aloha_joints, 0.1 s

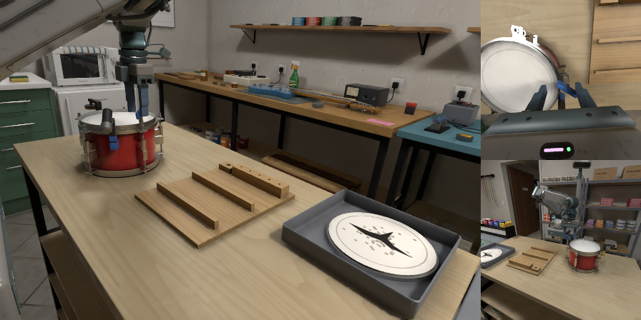R joints 13 58 81 97 -59 79 -109, 495 292 193, 1 0 -100, 11 -99 0, 56. Torso joints 572. Base. Camera 198 -491 381, 60 70 -37, 77 -63 6
[0.234, 1.019, 1.410, 1.686, -1.036, 1.375, -1.904, 0.51, 0.572, 0.000, 0.000, 0.000]

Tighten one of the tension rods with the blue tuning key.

[0.224, 1.015, 1.420, 1.712, -1.028, 1.375, -1.920, 0.51, 0.572, 0.000, 0.000, 0.000]
